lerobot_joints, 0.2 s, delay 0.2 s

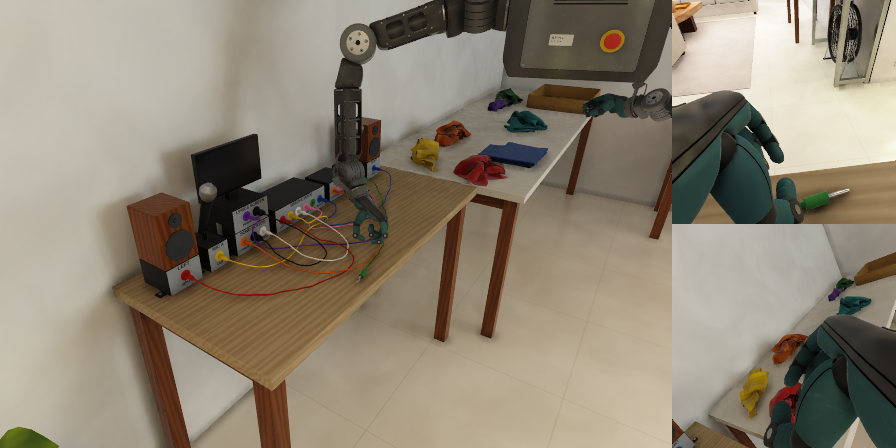R joints -33 46 -12 134 67 -15 26, 345 -98 369, 8 89 -44, 99 -2 15, 9, tips 18 30 106, 18 64 108, 7 43 75, -10 40 66. L joints -59 69 -42 81 137 -35 -150, -253 449 86, -47 4 -88, 7 100 1, 9, tips 17 -30 107, 18 -63 108, 7 -44 74, -10 -41 66. Torso joints 611. Base. Camera -1323 147 726, 83 31 -46, 34 -94 -1
{"right_j1.pos": -32.9, "right_j2.pos": 45.9, "right_j3.pos": -11.9, "right_j4.pos": 134.2, "right_j5.pos": 67.1, "right_j6.pos": -14.9, "right_j7.pos": 26.3, "right_grip.pos": 9, "right_thumb_x.pos": 17.8, "right_thumb_y.pos": 29.8, "right_thumb_z.pos": 106.1, "right_index_x.pos": 17.6, "right_index_y.pos": 63.8, "right_index_z.pos": 107.7, "right_middle_x.pos": 6.6, "right_middle_y.pos": 43.0, "right_middle_z.pos": 74.5, "right_ring_x.pos": -10.0, "right_ring_y.pos": 40.2, "right_ring_z.pos": 66.1, "left_j1.pos": -58.7, "left_j2.pos": 69.4, "left_j3.pos": -42.4, "left_j4.pos": 80.7, "left_j5.pos": 137.3, "left_j6.pos": -34.6, "left_j7.pos": -150.0, "left_grip.pos": 9, "left_thumb_x.pos": 17.3, "left_thumb_y.pos": -29.9, "left_thumb_z.pos": 106.5, "left_index_x.pos": 17.6, "left_index_y.pos": -63.4, "left_index_z.pos": 107.9, "left_middle_x.pos": 6.7, "left_middle_y.pos": -43.8, "left_middle_z.pos": 74.3, "left_ring_x.pos": -10.0, "left_ring_y.pos": -40.5, "left_ring_z.pos": 65.8, "t1.pos": 610.9, "forward.pos": 0.0, "left.pos": 0.0, "turn_left.pos": 0.0}

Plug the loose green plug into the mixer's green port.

{"right_j1.pos": -32.9, "right_j2.pos": 45.8, "right_j3.pos": -11.9, "right_j4.pos": 134.3, "right_j5.pos": 67.0, "right_j6.pos": -14.9, "right_j7.pos": 26.3, "right_grip.pos": 9, "right_thumb_x.pos": 17.9, "right_thumb_y.pos": 29.9, "right_thumb_z.pos": 106.1, "right_index_x.pos": 17.0, "right_index_y.pos": 64.0, "right_index_z.pos": 107.7, "right_middle_x.pos": 6.6, "right_middle_y.pos": 43.1, "right_middle_z.pos": 74.7, "right_ring_x.pos": -10.1, "right_ring_y.pos": 40.2, "right_ring_z.pos": 66.2, "left_j1.pos": -53.0, "left_j2.pos": 64.0, "left_j3.pos": -44.1, "left_j4.pos": 73.8, "left_j5.pos": 132.8, "left_j6.pos": -37.8, "left_j7.pos": -148.2, "left_grip.pos": 9, "left_thumb_x.pos": 17.3, "left_thumb_y.pos": -29.7, "left_thumb_z.pos": 106.5, "left_index_x.pos": 17.8, "left_index_y.pos": -63.4, "left_index_z.pos": 107.6, "left_middle_x.pos": 6.7, "left_middle_y.pos": -43.9, "left_middle_z.pos": 74.5, "left_ring_x.pos": -10.0, "left_ring_y.pos": -40.5, "left_ring_z.pos": 65.9, "t1.pos": 610.9, "forward.pos": 0.0, "left.pos": 0.0, "turn_left.pos": 0.0}
